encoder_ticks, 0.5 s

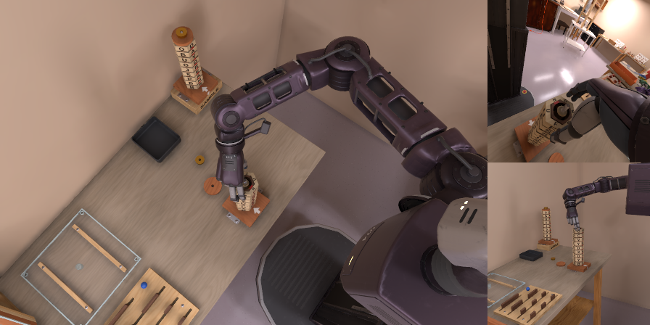R joints 82 27 -95 91 121 -70 -61, 406 1 252, -17 -9 -98, -49 87 0, 68, tips 12 -1 105, 20 80 105, 5 80 105, -8 35 52, -18 33 47. Torso joints 761. Base. Camera 263 178 1083, 20 -25 -95, -79 -61 0
2980,2361,964,3078,3422,1248,1349,68,12,-1,105,20,80,105,5,80,105,-8,35,52,-18,33,47,761,0,0,2048

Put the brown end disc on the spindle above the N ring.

2904,2337,940,2946,3360,1417,1369,71,12,-3,105,20,81,105,5,81,105,-8,35,54,-18,33,49,761,0,0,2048
